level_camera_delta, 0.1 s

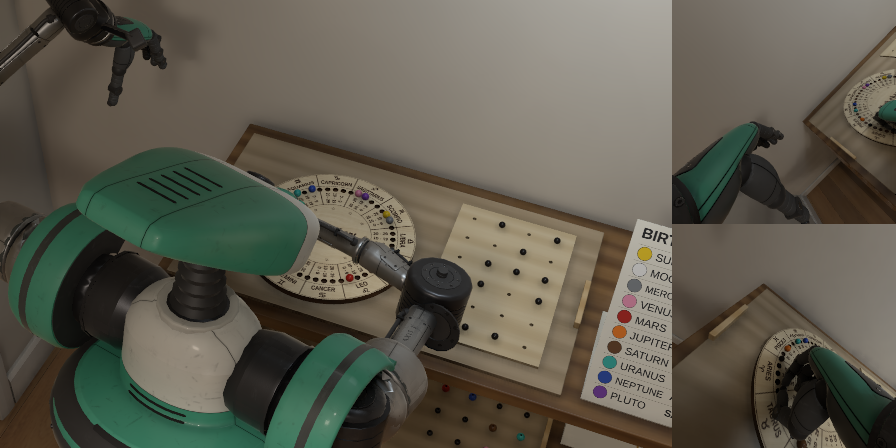R -44 1386 1302, -1 100 0, 38 1 92, 1, tips 18 34 106, 19 56 108, 7 45 66, -10 41 59, -22 41 54. L -262 1128 1394, -1 100 0, -53 0 -85, 96, tips 15 12 123, 21 -106 124, 4 -106 125, -13 -107 122, -28 -104 102. Base. Camera 1414, 4 72 69, 100 -5 0

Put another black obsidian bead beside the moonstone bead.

R500508500500500500499r500500500l501500500 L500500500 B500500500
